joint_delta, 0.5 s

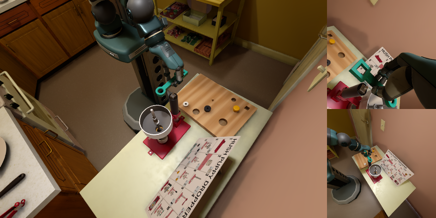R joints -80 14 108 21 -12, 150 545 348, 13 0 -99, 0 100 0, 13, tips 15 31 124, 23 59 125, 7 60 125. Torso joints 668. Base. Camera 413 832 788, -30 -43 -85, -70 71 -11

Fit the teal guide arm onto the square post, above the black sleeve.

R498499501500501487t501511497i499494498m499495499 B558501516
